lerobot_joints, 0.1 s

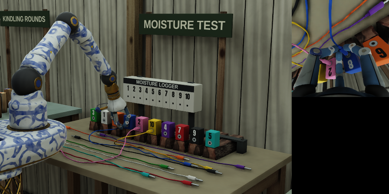R joints -16 44 -17 104 26 17 -43, 596 16 855, 30 -5 -95, 87 43 25, 12, tips 0 -14 145, 16 8 146, -10 1 142. Torso joints 565. Base. Camera -884 -1360 1364, 76 63 -18, 64 -77 1
{"j1.pos": -16.5, "j2.pos": 44.2, "j3.pos": -17.0, "j4.pos": 104.1, "j5.pos": 25.7, "j6.pos": 17.4, "j7.pos": -42.7, "grip.pos": 8, "thumb_x.pos": 0.0, "thumb_y.pos": -14.0, "thumb_z.pos": 144.6, "index_x.pos": 16.0, "index_y.pos": 7.9, "index_z.pos": 145.9, "middle_x.pos": -9.6, "middle_y.pos": 1.0, "middle_z.pos": 142.5, "t1.pos": 564.7, "forward.pos": 0.0, "left.pos": 0.0, "turn_left.pos": 0.0}

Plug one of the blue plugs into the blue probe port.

{"j1.pos": -11.8, "j2.pos": 41.4, "j3.pos": -8.8, "j4.pos": 114.1, "j5.pos": 27.7, "j6.pos": -2.0, "j7.pos": -45.3, "grip.pos": 10, "thumb_x.pos": 0.0, "thumb_y.pos": -15.3, "thumb_z.pos": 144.6, "index_x.pos": 15.6, "index_y.pos": 7.0, "index_z.pos": 145.6, "middle_x.pos": -11.0, "middle_y.pos": 1.6, "middle_z.pos": 142.4, "t1.pos": 564.6, "forward.pos": -0.1, "left.pos": 0.0, "turn_left.pos": 0.0}
